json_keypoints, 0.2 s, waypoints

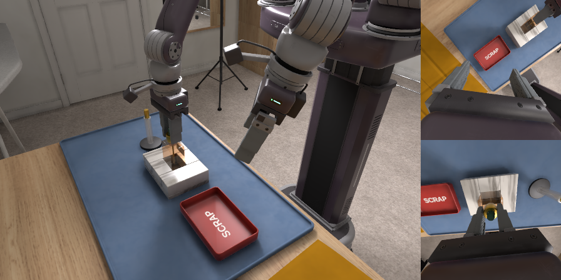R 537 -28 889, 0 0 -100, 8 -100 0, 29. L 503 230 1014, 26 -25 -93, -73 -68 -2, 90. Base. Camera 800 572 1323, -44 -69 -57, -84 54 -1
{"right": {"points": [536.7, -28.1, 1009.0, 534.7, -4.1, 888.9, 538.5, -52.9, 889.1]}, "left": {"points": [471.8, 259.9, 1125.4, 463.1, 192.0, 1012.5, 543.3, 267.3, 1014.6]}, "base": [0.0, 0.0, 0.000]}

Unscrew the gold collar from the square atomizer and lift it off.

{"right": {"points": [536.8, -27.8, 1001.5, 536.0, -18.3, 881.5, 537.2, -38.3, 881.5]}, "left": {"points": [471.7, 259.9, 1125.4, 463.0, 192.1, 1012.5, 543.2, 267.3, 1014.6]}, "base": [-0.1, -0.3, 0.000]}
